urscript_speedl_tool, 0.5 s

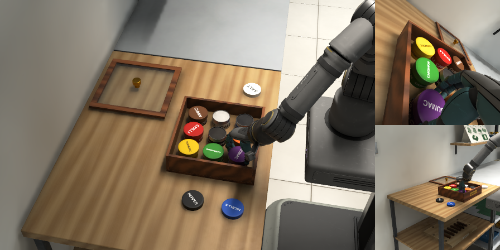R 132 1009 872, 0 100 0, -62 0 78, 50, tips 13 6 105, 18 68 105, 4 68 105. Base. Camera 1887, 0 72 70, 100 1 0

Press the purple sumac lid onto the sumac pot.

speedl(in_tool([-0.001, -0.001, 0.017, 0.00, 0.00, 0.00]), a=5)
rq_move(145)
set_thumb([0.002, 0.003, 0.000])
set_index([0.000, -0.002, 0.000])
set_middle([-0.001, -0.002, 0.000])
set_base([0.000, 0.000, 0.000])
